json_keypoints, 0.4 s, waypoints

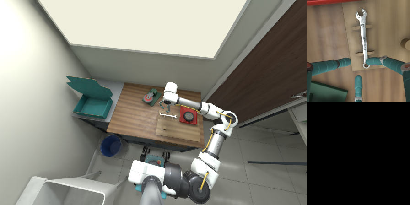R 527 -4 125, 0 1 -100, -84 55 0, 34, tips 0 -24 200, 20 11 200, -20 11 199. Camera 107 10 969, 47 11 -87, 23 -97 0
{"arm": {"points": [526.3, -4.7, 245.2, 549.1, -18.8, 125.1, 504.0, 10.9, 125.2], "thumb": [0.0, -23.8, 199.9], "index": [20.4, 11.5, 199.9], "middle": [-20.0, 11.5, 199.4]}}

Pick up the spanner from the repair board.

{"arm": {"points": [507.5, -43.4, 219.1, 533.6, -42.2, 98.8, 479.5, -43.9, 99.3], "thumb": [0.0, -23.8, 199.8], "index": [20.5, 11.5, 199.9], "middle": [-20.7, 11.4, 199.3]}}
